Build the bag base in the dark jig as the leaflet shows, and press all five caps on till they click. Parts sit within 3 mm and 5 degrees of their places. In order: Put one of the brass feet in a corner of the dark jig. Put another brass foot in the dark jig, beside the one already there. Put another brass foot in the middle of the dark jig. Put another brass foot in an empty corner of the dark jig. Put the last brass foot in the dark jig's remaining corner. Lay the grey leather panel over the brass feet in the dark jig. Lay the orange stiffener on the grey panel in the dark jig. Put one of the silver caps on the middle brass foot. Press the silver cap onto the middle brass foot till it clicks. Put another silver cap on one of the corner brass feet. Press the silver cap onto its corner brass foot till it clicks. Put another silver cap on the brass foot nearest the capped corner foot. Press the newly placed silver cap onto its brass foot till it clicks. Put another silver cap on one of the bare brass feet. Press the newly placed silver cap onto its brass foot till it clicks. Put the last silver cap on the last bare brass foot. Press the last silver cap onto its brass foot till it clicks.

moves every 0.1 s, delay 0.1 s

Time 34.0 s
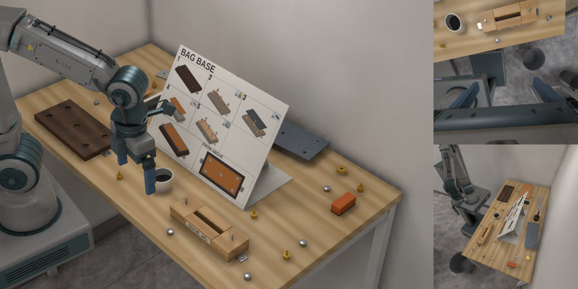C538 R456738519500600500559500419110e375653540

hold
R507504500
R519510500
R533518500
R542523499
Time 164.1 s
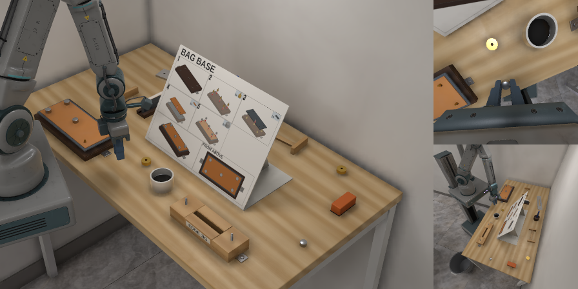C538 R431784597500600500535500406016e410641587

R461504543500507500500
R462505540500506500500
R467504536501505500500
R474503527501503500500
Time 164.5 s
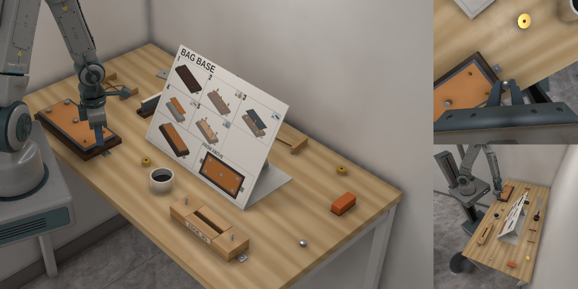C538 R415786614500600500525500403016e394643598

R483502519
R491501510
hold
hold
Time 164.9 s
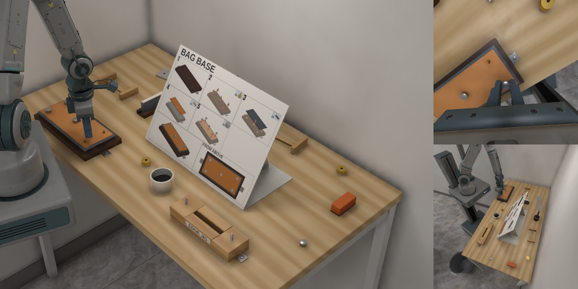C538 R407787623500600500523500403016e385645603

hold
R500500500
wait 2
R501500500
hold
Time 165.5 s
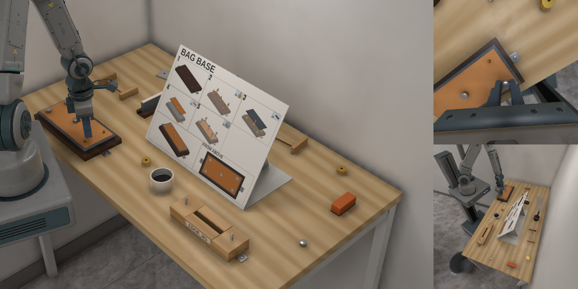C538 R407787623500600500523500403016e386645602

R501500500500501500500
R500500500
hold
R497502499
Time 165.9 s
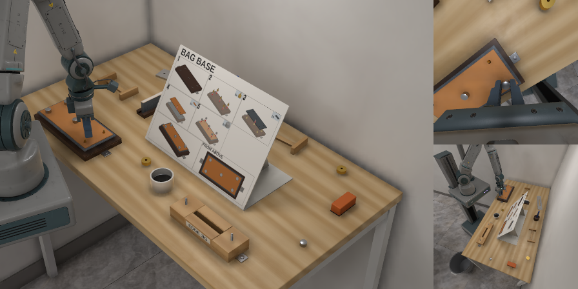C538 R407787623500600500522500402016e386645603

R492506498
R490509498
R493509499
R497508500
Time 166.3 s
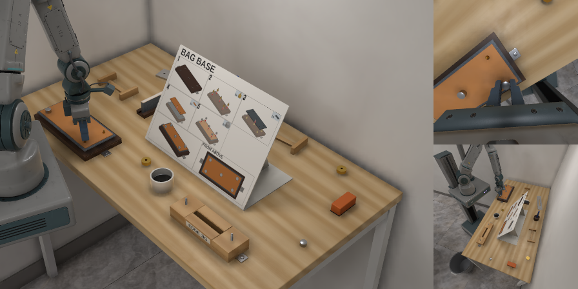C538 R404789622500600500522500402016e386646604

R499507500
R500505500
R500502500
hold
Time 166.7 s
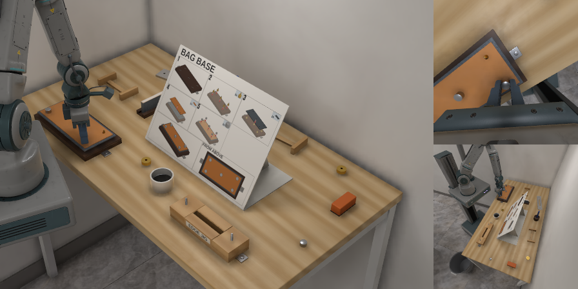C538 R404792622500600500522500402016e388648606

hold
R500500500499500501510
hold
R500500500500500500500
hold
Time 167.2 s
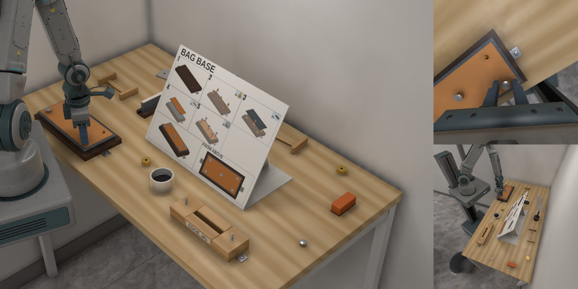C538 R404792623499600500522500402026e388649606

R500496499
R500490500
R500488500
R500492500
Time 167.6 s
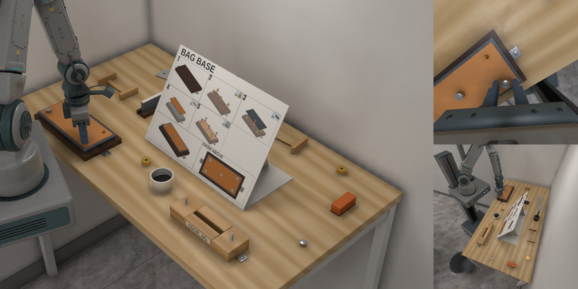C538 R404790622500600500522500402026e387647605

hold
hold
hold
R500500500500500500473
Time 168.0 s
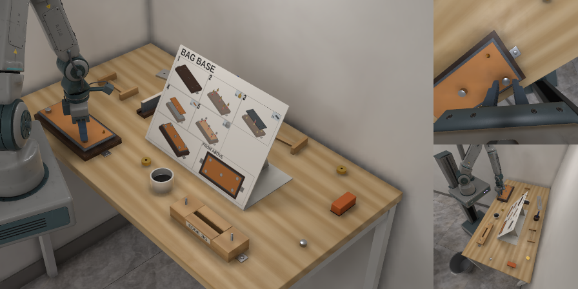C538 R404788623500600500522500402026e385646603

hold
hold
hold
R500503500
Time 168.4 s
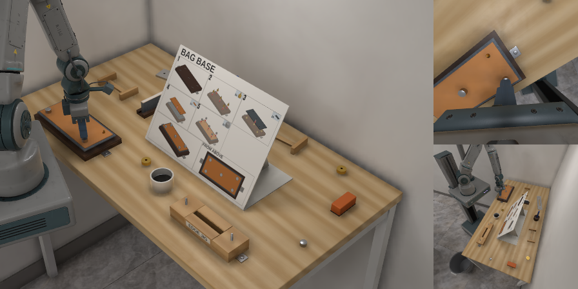C538 R404788623500600500522500402000e385646604

R500508500
R500513500
R500515499
R500516499
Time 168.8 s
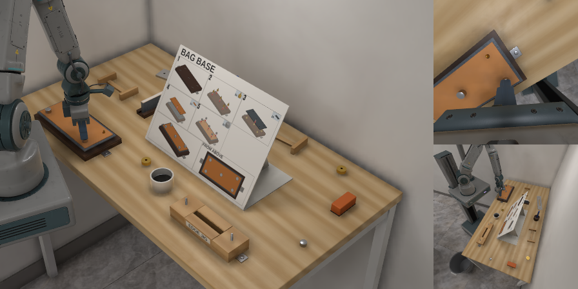C538 R404790623500600500522500402000e387647605

R500516499
hold
hold
R500502500
R501489499
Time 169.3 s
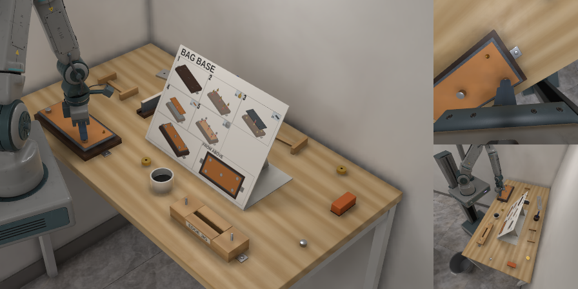C538 R404790623500600501522501402000e388647605

R503476498e478485483
R506467495
R513472491
R523481487
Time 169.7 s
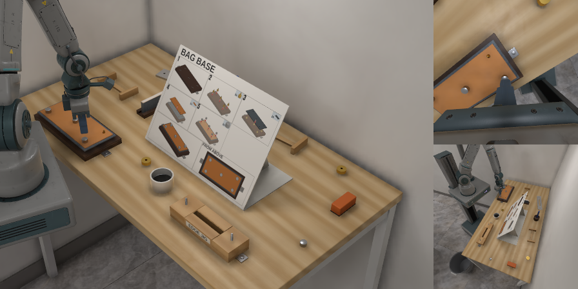C538 R405782622500600500522500402000e381643599

R533487479
R540490474500501500500
R545494471
R547497471499501500500
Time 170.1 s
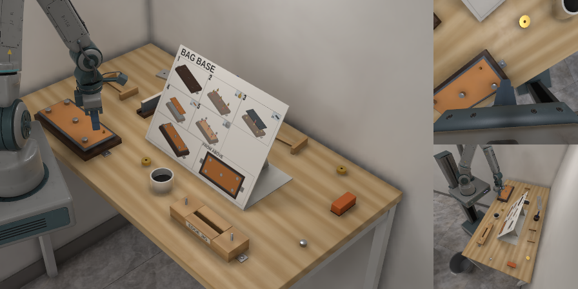C538 R418776614500600500522500402000e386638592

R548499470499501500500
R547500470500502500500
R547502469
R548503470e531507497
